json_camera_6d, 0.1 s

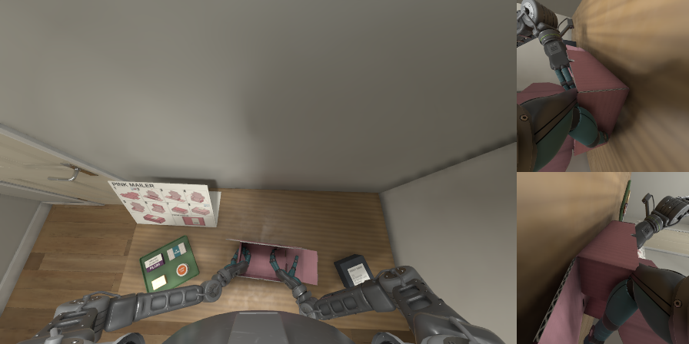R 125 403 823, 13 -66 74, -99 -14 5, 96, tips 14 -12 123, 20 103 125, 4 102 126, -13 105 122. L -87 394 844, -2 -44 90, -99 -13 -8, 9, tips 10 -37 124, 21 -63 124, 4 -60 124, -12 -62 122. Base. Head 0 69. Camera 950, 0 -36 -93
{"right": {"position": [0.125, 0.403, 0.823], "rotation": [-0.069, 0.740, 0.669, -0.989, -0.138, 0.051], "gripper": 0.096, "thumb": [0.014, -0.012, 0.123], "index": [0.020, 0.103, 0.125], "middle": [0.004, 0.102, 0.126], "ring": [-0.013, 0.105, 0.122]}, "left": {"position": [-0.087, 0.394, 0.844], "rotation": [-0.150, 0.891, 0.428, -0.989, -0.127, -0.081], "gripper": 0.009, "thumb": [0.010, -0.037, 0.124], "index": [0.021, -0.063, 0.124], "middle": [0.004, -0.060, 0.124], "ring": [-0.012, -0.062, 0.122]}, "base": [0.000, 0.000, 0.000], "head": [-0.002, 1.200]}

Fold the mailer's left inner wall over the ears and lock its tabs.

{"right": {"position": [0.130, 0.402, 0.828], "rotation": [-0.057, 0.698, 0.713, -0.990, -0.132, 0.051], "gripper": 0.096, "thumb": [0.015, -0.018, 0.121], "index": [0.022, 0.106, 0.124], "middle": [0.005, 0.109, 0.125], "ring": [-0.012, 0.108, 0.121]}, "left": {"position": [-0.090, 0.396, 0.853], "rotation": [-0.158, 0.862, 0.482, -0.987, -0.133, -0.086], "gripper": 0.000, "thumb": [0.016, -0.051, 0.120], "index": [0.021, -0.063, 0.124], "middle": [0.004, -0.059, 0.124], "ring": [-0.012, -0.062, 0.122]}, "base": [0.000, 0.000, 0.000], "head": [-0.001, 1.200]}
